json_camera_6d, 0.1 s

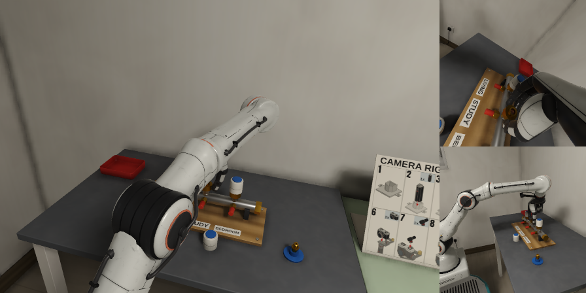R -40 117 873, -6 89 45, -90 -25 37, 32, tips 21 40 177, 35 93 178, 8 93 178, -14 61 79, -31 60 72. Base. Camera 595, 8 -89 -44
{"arm": {"position": [-0.040, 0.117, 0.873], "rotation": [-0.439, 0.378, -0.815, -0.896, -0.246, 0.369], "gripper": 0.032, "thumb": [0.021, 0.040, 0.177], "index": [0.035, 0.093, 0.178], "middle": [0.008, 0.093, 0.178], "ring": [-0.014, 0.061, 0.079], "little": [-0.031, 0.060, 0.072]}, "base": [0.000, 0.000, 0.000]}

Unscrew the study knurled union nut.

{"arm": {"position": [-0.040, 0.118, 0.872], "rotation": [-0.694, 0.285, -0.661, -0.718, -0.348, 0.603], "gripper": 0.035, "thumb": [0.022, 0.037, 0.176], "index": [0.035, 0.096, 0.178], "middle": [0.008, 0.095, 0.178], "ring": [-0.014, 0.061, 0.079], "little": [-0.030, 0.059, 0.072]}, "base": [0.000, 0.000, 0.000]}
